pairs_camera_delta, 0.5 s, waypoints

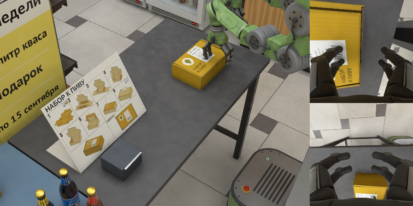R 380 -436 2118, -7 67 74, 79 49 -37, 46, tips 18 -31 130, 18 31 131, -18 31 131, -18 -31 131. L 300 -214 1932, 13 77 62, 79 30 -54, 92, tips 19 55 146, 18 -53 146, -18 -53 146, -18 55 146. Base. Camera 1298, 0 -71 -70

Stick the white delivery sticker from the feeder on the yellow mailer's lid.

R: position x=+0 y=+0 z=+1 thumb thumb_x=+0 thumb_y=+0 thumb_z=+0 index index_x=+0 index_y=+0 index_z=+0 middle middle_x=+0 middle_y=+0 middle_z=+0 ring ring_x=+0 ring_y=+1 ring_z=+0 | L: position x=-18 y=-24 z=-34 rotation rx=+1.6 ry=-1.5 rz=+1.6 grip=+3 thumb thumb_x=+0 thumb_y=+0 thumb_z=+0 index index_x=+0 index_y=-3 index_z=+0 middle middle_x=+0 middle_y=-3 middle_z=+0 ring ring_x=+0 ring_y=+0 ring_z=+0 | base forward=+0 left=+0 turn_left=+0.0
